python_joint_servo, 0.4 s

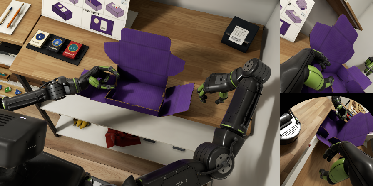R joints 75 45 -46 49 92 -108 -88, 534 -388 120, 1 -9 -100, -6 99 -9, 29, tips 16 28 123, 23 73 125, 6 72 124, -10 40 64, -21 39 58. L joints 30 35 -54 103 12 -6 108, 500 -19 77, 10 -98 -16, -98 -7 -18, 29, tips 16 -26 124, 24 -70 126, 6 -70 126, -10 -40 66, -21 -39 60. Torso joints 365. Base. Camera -35 -328 1068, 46 17 -87, 37 -93 1
right.servo_j([1.301, 0.779, -0.798, 0.855, 1.602, -1.883, -1.537])
right.gripper.move(0.029)
right.move_thumb(0.016, 0.028, 0.123)
right.move_index(0.023, 0.073, 0.125)
right.move_middle(0.006, 0.072, 0.124)
right.move_ring(-0.010, 0.040, 0.064)
right.move_little(-0.021, 0.039, 0.058)
left.servo_j([0.516, 0.606, -0.935, 1.798, 0.214, -0.096, 1.880])
left.gripper.move(0.029)
left.move_thumb(0.016, -0.026, 0.124)
left.move_index(0.024, -0.070, 0.126)
left.move_middle(0.006, -0.070, 0.126)
left.move_ring(-0.010, -0.040, 0.066)
left.move_little(-0.021, -0.039, 0.060)
torso.move(0.365)
base.move(0.000, 0.000, 0.000)

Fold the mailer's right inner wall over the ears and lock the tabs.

right.servo_j([1.190, 0.748, -0.719, 0.777, 1.706, -1.847, -1.610])
right.gripper.move(0.044)
right.move_thumb(0.015, 0.018, 0.125)
right.move_index(0.024, 0.076, 0.125)
right.move_middle(0.006, 0.076, 0.125)
right.move_ring(-0.010, 0.040, 0.066)
right.move_little(-0.021, 0.039, 0.059)
left.servo_j([0.501, 0.608, -0.942, 1.782, 0.208, -0.088, 1.874])
left.gripper.move(0.048)
left.move_thumb(-0.004, -0.007, 0.122)
left.move_index(0.023, -0.070, 0.126)
left.move_middle(0.005, -0.070, 0.126)
left.move_ring(-0.010, -0.040, 0.065)
